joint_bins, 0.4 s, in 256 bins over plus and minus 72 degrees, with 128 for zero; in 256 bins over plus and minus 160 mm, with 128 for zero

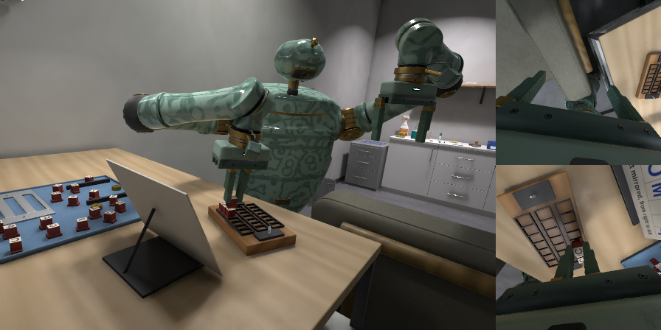R joints 112 47 -83 106 -134 136 -6, 512 -241 84, -9 -10 -99, 26 -96 8, 17. L joints 143 32 -98 94 164 -123 105, 513 143 231, 0 0 -100, 0 -100 0, 110. Torso joints 164. Base. Camera 1079 -331 301, -95 20 -24, 19 98 6

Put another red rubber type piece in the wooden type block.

128 126 127 126 128 127 126 29 128 128 128 128 128 128 128 255 128 128 128 128
